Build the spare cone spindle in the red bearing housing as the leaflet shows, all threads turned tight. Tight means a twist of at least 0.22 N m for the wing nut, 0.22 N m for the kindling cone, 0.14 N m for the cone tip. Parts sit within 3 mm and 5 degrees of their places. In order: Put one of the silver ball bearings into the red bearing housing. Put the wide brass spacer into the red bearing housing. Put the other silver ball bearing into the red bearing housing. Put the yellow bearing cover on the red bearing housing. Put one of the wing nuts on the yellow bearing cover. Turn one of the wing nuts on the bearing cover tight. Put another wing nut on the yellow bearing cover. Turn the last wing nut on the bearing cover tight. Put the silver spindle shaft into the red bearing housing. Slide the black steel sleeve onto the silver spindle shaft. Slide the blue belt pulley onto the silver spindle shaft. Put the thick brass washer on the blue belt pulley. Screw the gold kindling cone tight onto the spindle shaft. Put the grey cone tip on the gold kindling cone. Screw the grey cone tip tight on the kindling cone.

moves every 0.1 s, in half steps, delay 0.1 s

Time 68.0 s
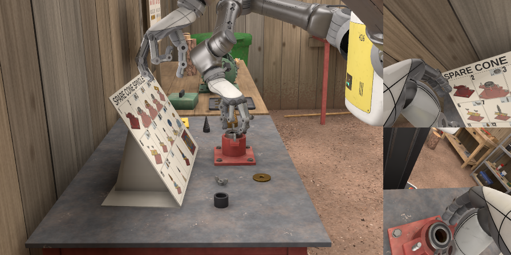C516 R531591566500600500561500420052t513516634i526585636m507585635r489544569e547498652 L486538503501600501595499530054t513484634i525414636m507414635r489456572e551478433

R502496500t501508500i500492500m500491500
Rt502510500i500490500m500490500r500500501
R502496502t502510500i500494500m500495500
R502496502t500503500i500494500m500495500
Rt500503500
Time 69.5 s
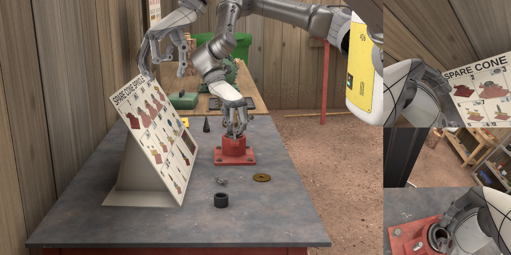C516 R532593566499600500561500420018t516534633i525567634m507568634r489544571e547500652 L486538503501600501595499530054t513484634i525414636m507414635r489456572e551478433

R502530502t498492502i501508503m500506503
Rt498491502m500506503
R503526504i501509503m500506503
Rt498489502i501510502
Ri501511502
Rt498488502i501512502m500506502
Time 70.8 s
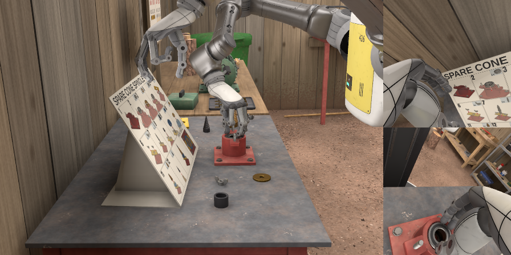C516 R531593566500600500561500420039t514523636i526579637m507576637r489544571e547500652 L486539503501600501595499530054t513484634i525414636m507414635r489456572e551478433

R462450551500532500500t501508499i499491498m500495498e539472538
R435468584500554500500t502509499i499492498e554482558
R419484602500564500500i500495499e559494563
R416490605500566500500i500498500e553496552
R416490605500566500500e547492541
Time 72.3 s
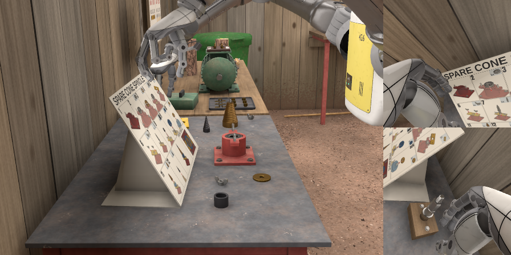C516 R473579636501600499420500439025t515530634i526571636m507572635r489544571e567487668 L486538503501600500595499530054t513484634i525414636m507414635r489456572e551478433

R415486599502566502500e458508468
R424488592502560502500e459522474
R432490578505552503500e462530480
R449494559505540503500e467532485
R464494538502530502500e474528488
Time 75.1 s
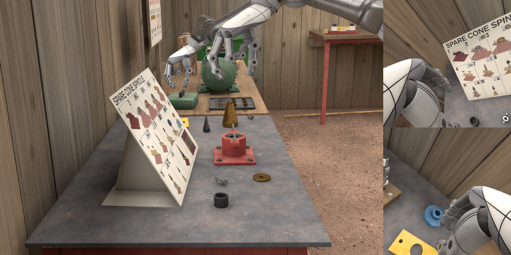C516 R491576660500600500400500496025t515530634i526571636m507572635r489544571e598494660 L527538500500600500595500530054t513484634i525414636m507414635r489456572e592478431

hold
hold
hold
hold
hold
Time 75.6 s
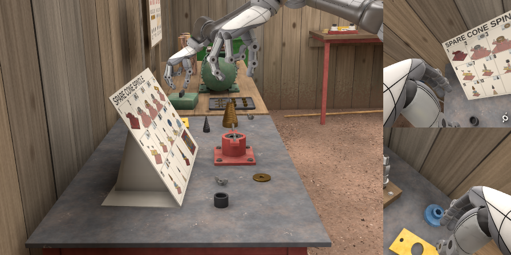C516 R490576660500600500400500496025t515530634i526571636m507572635r489544571e599493660 L526538500501600500595499530054t513484634i525414636m507414635r489456572e592478430

R500500498
hold
hold
R504500497t500499500i500501500
R504522497t499496500i500504500m500504500
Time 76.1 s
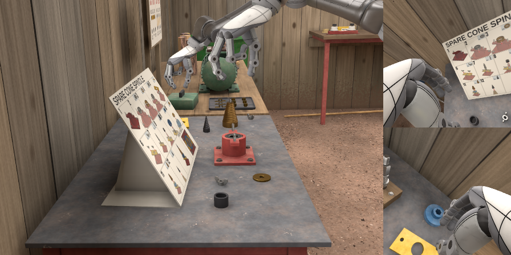C516 R490576660500600500400500496025t515530634i526571636m507572635r489544571e599493660 L526538500501600500595499530054t513484634i525414636m507414635r489456572e592478430

R502548498t499493500i500508500m500507500
R500572498t498490500i500510500m500510500
R500578498t498489500i500511500m500511500e480554499
R502566500t498490500i500510500m500510500
R504546499
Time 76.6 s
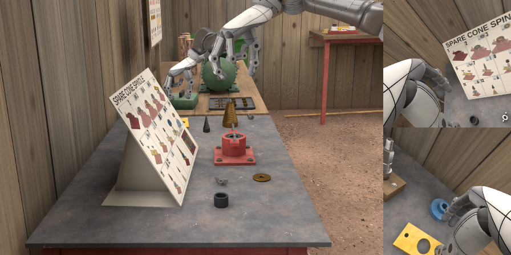C516 R490589660501600500400501496046t514520634i526582636m507582635r489544571e595500660 L527538500500600500595499530054t513484634i525414636m507414635r489456572e592478430

R504522497i500503500
hold
hold
hold
R504518497
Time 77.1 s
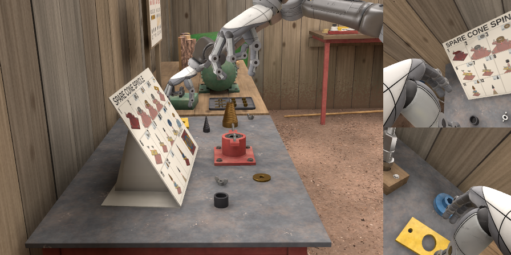C516 R490596660500600500400500496058t512514634i526588636m507588635r489544571e594504660 L527538500500600500595499530054t513484634i525414636m507414635r489456572e592478430

R504538497
R504556499e486548498
R504558499e490552502
R504552499e492548499
R504536497e491534495
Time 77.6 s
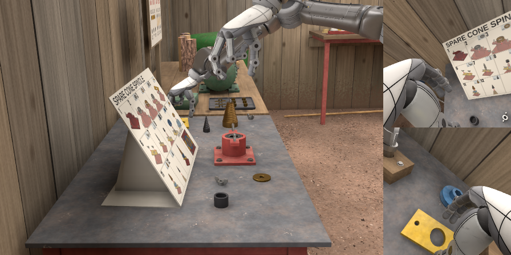C516 R490607660501600500400501496058t512514634i526588636m507588635r489544571e593511660 L527538500500600500595499530054t513484634i525414636m507414635r489456572e592478430

R503518495e491520493
R504504497e495510495
Re495506495
hold
hold
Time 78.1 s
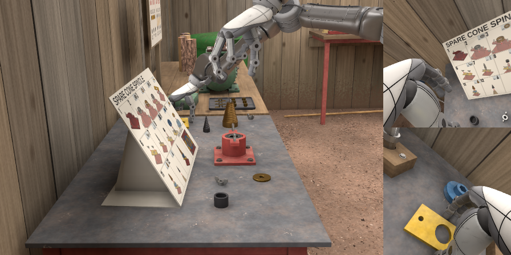C516 R490611660500600500400500496058t512514634i526588636m507588635r489544571e591515660 L527538500500600500595499530054t513484634i525414636m507414635r489456572e592478430

hold
hold
hold
R506496497
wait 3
Rt501504500i500496500m500496500
Rt501506500i500495500m500495500
Ri500500499m499500500
Rt500508499i500497499m499497499
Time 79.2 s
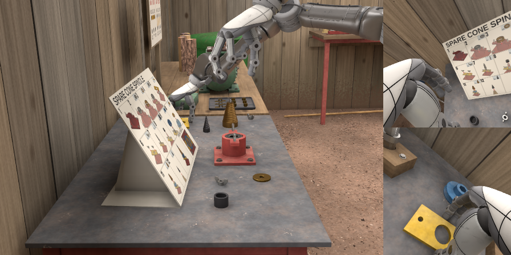C516 R490611660500600500400500496054t513517634i526587635m507587635r489544571e592514659 L527538500500600500595499530054t513484634i525414636m507414635r489456572e592478430

Rt502525495i499488498m499488497r500500498
Rt504541488i498479497m500479494r500500497
Rt503537489r500500497
Rt503533489i499484497m500482495r500500497
Rt503534488r500500497
R504504499500500500500t503535488i498483497m499481495r500500497
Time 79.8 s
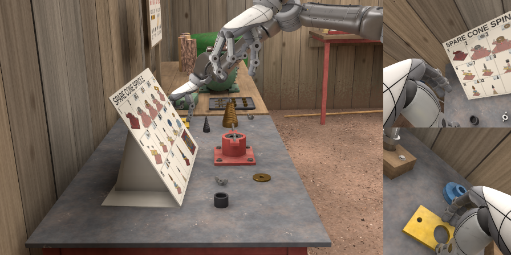C516 R490610660500600500400500496040t514525634i526580635m507583635r489544567e592514660 L527538500500600500595499530054t513484634i525414636m507414635r489456572e592478430

Rt503536487i498483496m499481494r500500497
Rt504537486r500501497
R506504497t504538485i498482495m499480493r500501497
R506502497t504539484
Rt504540484i498481495m499479493r500501498
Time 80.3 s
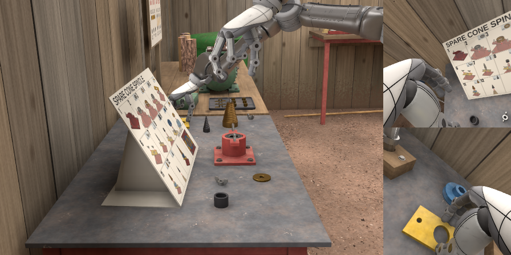C516 R490610660499600500400499496040t514524634i526579635m507582635r489545562e592514660 L527538500500600500595499530054t513484634i525414636m507414635r489456572e592478430

Rt504541483
Rt504541483r500501499
R504500497t504541483r500501499
Rt504541483
Rt504541483
Rt504541483
Rt504541483
Rt504541483
Rt504541483
R506498497t504541483
R506494497t504541483
R506486497t504541483
R504468497t504541483
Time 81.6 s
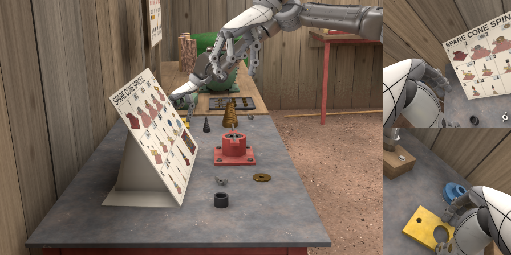C516 R490610660500600500400500496040t514525634i526579635m507582635r489546560e592513660 L527538500500600500595499530054t513484634i525414636m507414635r489456572e592478430

R504442497t504541483
R512428476t504541483
R528426439t504541483e528460520
R543438406500502500500t504541483e535472529
R551458388t504541483
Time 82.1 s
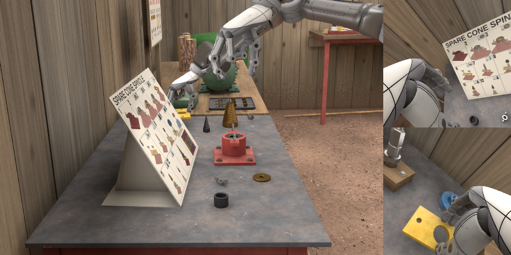C516 R492598656500600500400500496040t514525634i526579635m507582635r489546560e596505663 L527538500500600500595499530054t513484634i525414636m507414635r489456572e592478430

R553472380498504500500t504541483
R553478376t504541483
R553478378t504541483
R553478378500502498500t504541483e485488482
R555476378500504498500t504541483e478488475
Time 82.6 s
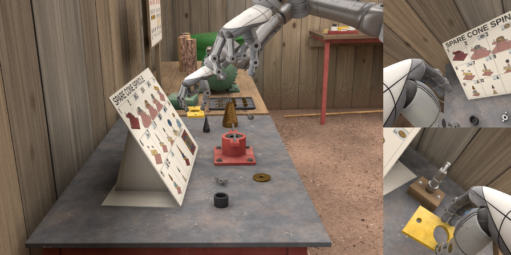C516 R505590627499600500400499499040t514525634i526579635m507582635r489546560e602503668 L527538500501600500595499530054t513484634i525414636m507414635r489456572e592478430

R555476378t504541483e473488470
R555478378498502500500t504541483e468488463
R553478378500502500500t504541483e462486455
R553478378500502498500t504541483e457486446
R553476380500504498500t504541483e456486440
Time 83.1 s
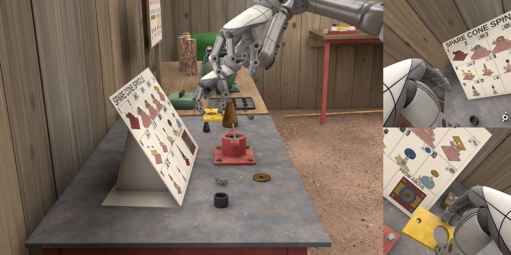C516 R518585596499600500400499502040t514525634i526579635m508582635r489546560e596499660 L527538500501600500595499530054t513484634i525414636m507414635r489456572e592478430

R550478386t504541483e455488434
R546482397t504541483e459488436
R536494421500502498500t504541483e465496445
R526510447t504541483e471510458
R514516473t504541483e482512479
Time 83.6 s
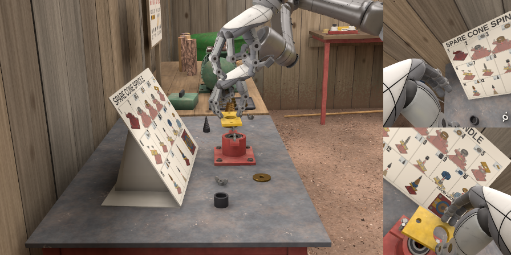C516 R531582568500600501400500505040t514525634i526579635m508582635r489546560e585497644 L527538500500600501595499530054t513484634i525414636m507414635r489456572e592478430

R507510491t504541483e490512489
Rt504541483e498504498
Rt504541483
Rt504541483
R502498502498502500500t504541483
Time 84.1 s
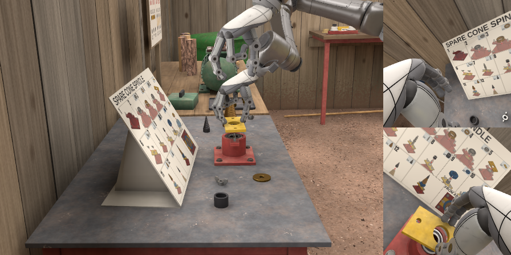C516 R532584566500600500400500505040t514525634i526579635m508582635r489546560e584498643 L527538500500600500595499530054t513484634i525414636m507414635r489456572e592478430

R503502504498504500500t504541483
R503506504500506500500t504541483
R502508502t504541483
R502508502t504541483
R504508501t504541483
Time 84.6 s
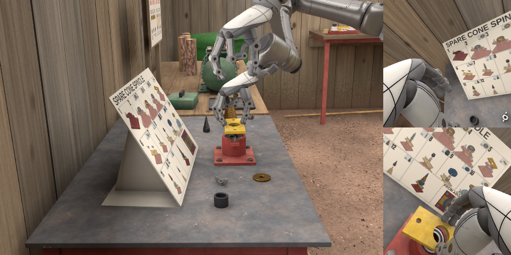C516 R532586566500600500400500508040t514525634i526579635m508582635r489546560e583499643 L527538500500600501595499530054t513484634i525414636m507414635r489456572e592478430

R504508501t504541483
R502508500t504541483
R502508500t504540483
R502508500t504541483
R504508501t504541483
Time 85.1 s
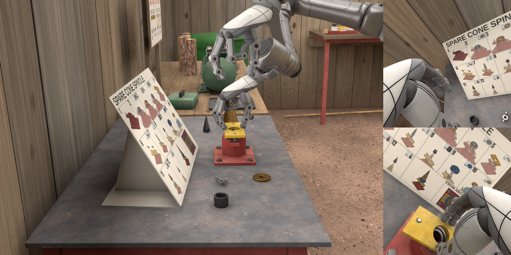C516 R532589566500600500400500508040t514525634i526579635m508582635r489546560e583502642 L527538500500600501595499530054t513484634i525414636m507414635r489456572e592478430

R502508502t504540483
R502508500t504540483
R502508500t504540483
Rt504540483
Rt504540483
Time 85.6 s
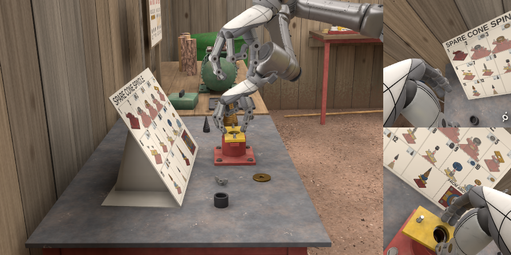C516 R532592566500600500400500508040t514525634i526579635m508582635r489546560e582504642 L527538500500600501595499530054t513484634i525414636m507414635r489456572e592478430

Rt504540483
Rt504540483
R502498500t504538485
Rt502526492i498488498m499486496r500499503
Rt499504499i499500500m499497499r500497507
Rt499492500i500506500m499503500r500498507
Rt498490500i500507500m500504500r500499506
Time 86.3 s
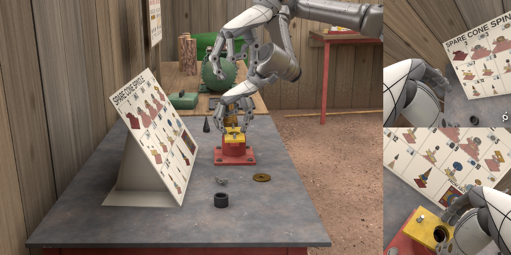C516 R532592566500600500400500508040t514525634i526580635m507583635r489544565e582504642 L527538500500600501595499530054t513484634i525414636m507414635r489456572e592478430

Rt498489500m500504500r500500505
Rt499495500i500502500m500502500
Rt500499500
Rm500499500
R502496502t500501500
R502488498500498502500e499492494
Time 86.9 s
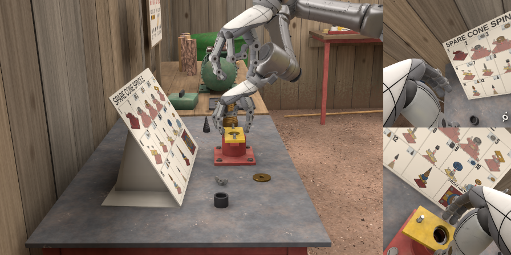C516 R532592566500600500400500508054t513515634i526586635m507586635r489544571e582504642 L527538500500600501595499530054t513484634i525414636m507414635r489456572e592478430

R500466486500492502500e503474491
R496454478500488500500
R497464484
R499486494500496500500
hold
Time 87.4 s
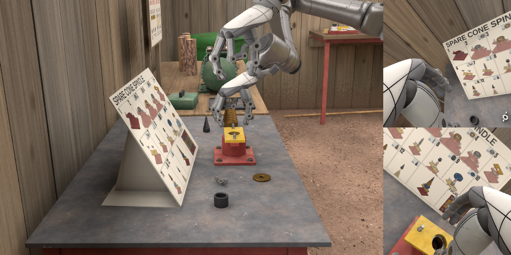C516 R531585563500600500400500503054t513516634i526586635m507585635r489544571e583499641 L527538500500600501595499530054t513484634i525414636m507414635r489456572e592478430

R502500502
hold
hold
R503498504
hold
hold
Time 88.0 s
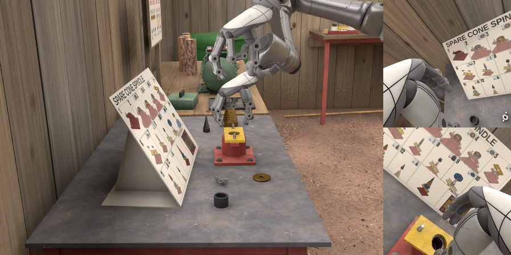C516 R531586563500600500400500502054t513516634i526586635m507585635r489544571e583499641 L527538500500600501595499530054t513484634i525414636m507414635r489456572e592478430

hold
R494500477500488500500t500502500i500498500m500498500
R488500451500472500500t501506500i500494500m500494500
R479502422500456500500t501509500i500491500m500491500e477508459
R474502403498446500500t501509500i500495500m500495500e473506446
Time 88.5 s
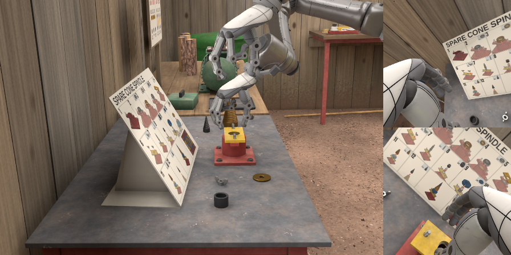C516 R529586557500600500401500489047t513519634i526582635m507582635r489544571e582500639 L527538500500600500595499530054t513484634i525414636m507414635r489456572e592478430

R472502391498442500500t500503500i500495500m500495500e472506438
R472502391498440500500t500502500i500496500m500497500e473506432
R474504393498440502500t500502500i500498500e473506423
R473506395498442502500t501517496i499492498m500492497r500500498
R477520407498448502500t500501500i500499500m500499500r500499500
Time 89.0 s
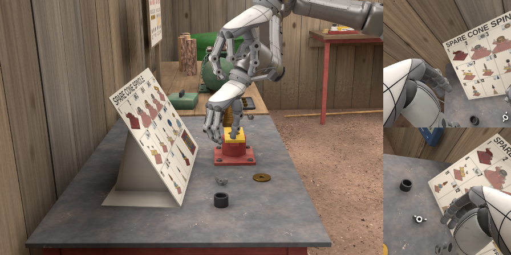C516 R522588530500600501419501442033t515526634i526575635m507575635r489544571e575500622 L527538500500600500595499530054t513484634i525414636m507414635r489456572e592478430

R481534424498458500500t500507499i499496500m500496499r500500499
R489542455498474500500t499492502i500503501m500504502r500500501
R495538483498488502500
R500524500m500503501
hold
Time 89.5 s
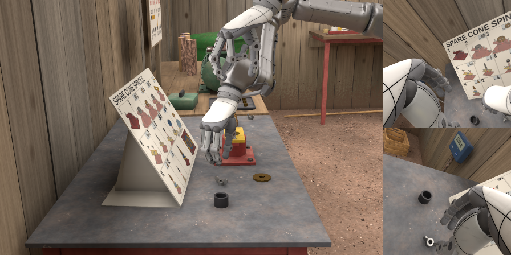C516 R518597517500600501436500423031t515527634i525574635m507574636r489543571e571505607 L527538500500600501595499530054t513484634i525414636m507414635r489456572e592478430

hold
hold
R502516502
R502536502498502500500
R504554501
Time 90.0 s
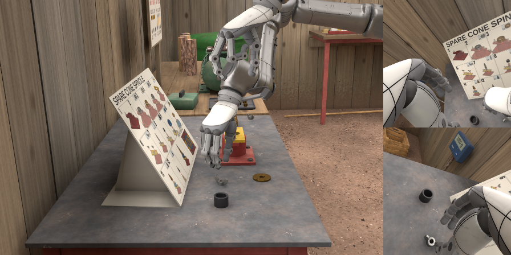C516 R518599517500600500436500423032t515526634i525574635m507574635r489544571e571507607 L527538500500600501595499530054t513484634i525414636m507414635r489456572e592478430

R502556502e493550493
R502548502500500500500e494542489
R502532502
R504516501
hold
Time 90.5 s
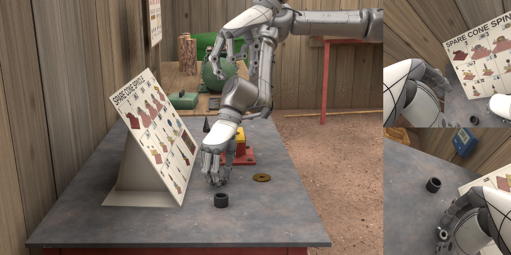C516 R518611517500600500436500423032t515526634i525574635m507574635r489544571e569518607 L527538500500600501595499530054t513484634i525414636m507414635r489456572e592478430

R502498502
hold
Rt500502500i500499500m500498500
Rt501505500i500496500m500495500
Rm500495500
Rt501505500i500496500m500495500
Rt501504500i500496500m500495500
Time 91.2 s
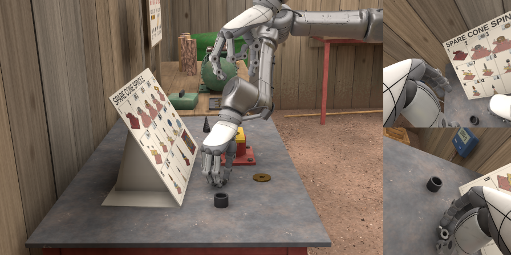C516 R518611517500600500436500423024t515530634i525571635m507570635r489544571e569519607 L527538500500600501595499530054t513484634i525414636m507414635r489456572e592478430

Rt501504500i500496500m500495500
Rt501504500i500496500m500495500
Rt501504500i500495500m500495500
Rt501504500i500495500m500494500
Rt500499500i500495500m500500499
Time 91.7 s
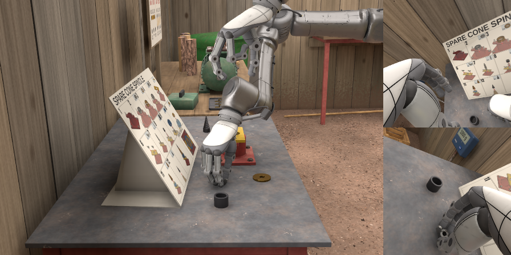C516 R518611517500600500436500423012t516535635i525564635m507563636r489544571e569519607 L527538500500600501595499530054t513484634i525414636m507414635r489456572e592478430

Ri500495500
Rt501507498i500499499m500496498
Rt501513497i499497498m500493498r500500497
Rt501511498i499499499m500494499
R502498502t501511497i499497499r500500497
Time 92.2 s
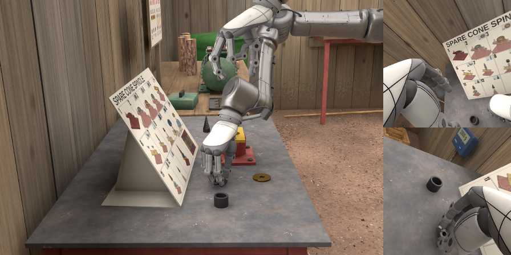C516 R518611517500600500436500423010t516536634i525563635m507562636r489544569e569519607 L527538500500600501595499530054t513484634i525414636m507414635r489456572e592478430

R502492502t501511497i499496499m499494498r500500497
R502482502t501511497i499495498r500500497
R502462502t501510497m499493497r500500497
R505440503t501511497i499494498r500501497
R506414513t501511497r500501497
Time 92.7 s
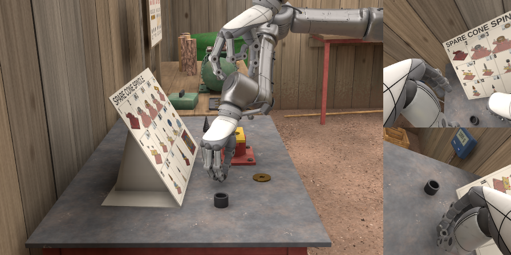C516 R518606517500600500436500423010t516536634i525563635m506562636r489544565e569516607 L527538500501600501595499530054t513484634i525414636m507414635r489456572e592478430

R511400529500498500500t501512496r500501497e520402513
R524416561500494500500t501513496i499494498m500493496
R536446593500490500500t501514496i499493498m500492496r500501498
R541468613500490498500t501514496
R541474617500488498500t501514496r500502499e544446582
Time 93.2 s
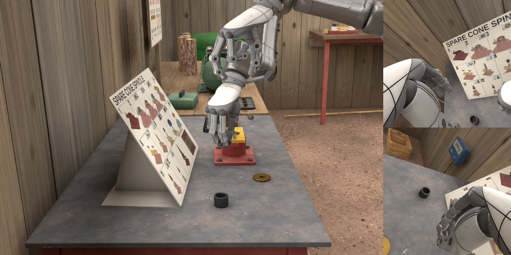C516 R524587534499600499440499420009t516537634i526562635m507561635r489545561e577495624 L527538500500600501595499530054t513484634i525414636m507414635r489456572e592478430

R539476603502490498500t501514496e545444566
R537484589502492498500t501514496e541454550
R527500565502494498500t501514496e526478534
R517518542t501514495e509500521
R509518519t501514495e499506504
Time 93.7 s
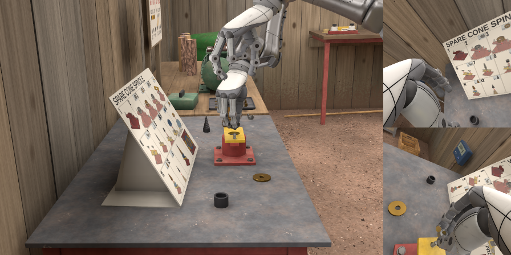C516 R530584552499600499445499416009t516537634i526562635m507561635r489547560e585488637 L527538500500600501595499530054t513484634i525414636m507414635r489456572e592478430

R505510507500498498500t501514495e497502496
Rt501514496e497498492
Rt500513496
Rt500513496
R502502500502500502500t500514496
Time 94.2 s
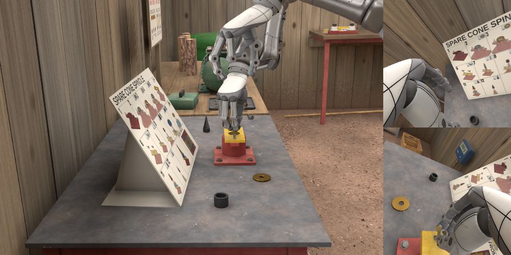C516 R531586554500600499446500416009t516537634i526562635m507561635r489547560e585489639 L527538500500600501595499530054t513484634i525414636m507414635r489456572e592478430

R502506502t500514496
R502510502t500514496
R502510502t500514496
R502510500t500514495
R504510499t500514495
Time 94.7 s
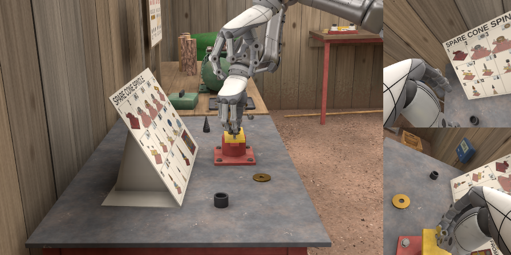C516 R531588554500600500446500416009t516537634i526562635m507561635r489547560e585491639 L527538500500600501595499530054t513484634i525414636m507414635r489456572e592478430

R504512499t500514495
R502512502t500513496i498493497
Rt500513496
Rt500513496
Rt500513496
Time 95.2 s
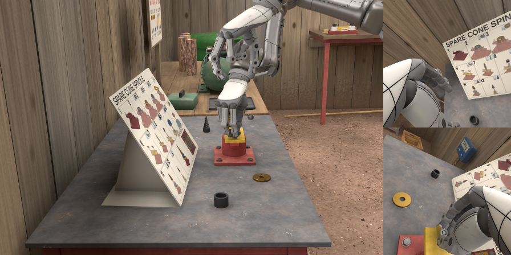C516 R531591554500600500446500416009t516537634i526563635m507561635r489547560e584494640 L527538500500600501595499530054t513484634i525414636m507414635r489456572e592478430

Rt500513496
Rt500509497i499494498m500494497
Rt500503499i500498499m500498499
R504496501t500499500i500501500m500501500
R504494497
R501492496t500499500i499501500
R501492492t500499500i500501500m500500499
R500494490t500498500i500503500m500503500
